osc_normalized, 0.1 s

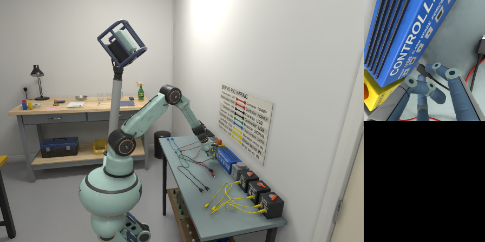R 589 174 48, 49 -4 -87, -87 -3 -49, 21, tips 0 28 101, 14 2 145, -13 1 145. Base. Camera -16 -1162 795, 25 92 -32, 97 -25 3

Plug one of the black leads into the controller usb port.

[0.022, 0.000, -0.009, -0.012, -0.005, 0.002, 0.91, 0.000, 0.000, 0.000, 0.000, 0.000, 0.000, 0.000, 0.000, 0.000, 0.000, 0.000, 0.000]
